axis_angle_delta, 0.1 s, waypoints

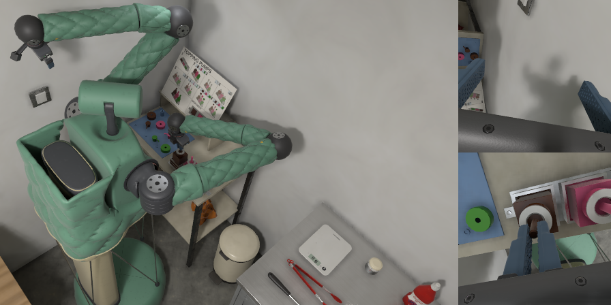R 469 80 156, 17 0 -99, 0 -100 0, 9. L 8 363 749, 23 51 -83, -12 86 50, 110. Base. Camera -418 -879 1713, 52 38 -76, 72 -68 15

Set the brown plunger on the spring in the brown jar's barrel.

right position: 0.0 0.0 0.0; rotation: -0.15 0.96 0.22 0.3; gripper: 1.9
left position: 0.0 0.0 0.0
base: 0.0 0.0 0.0
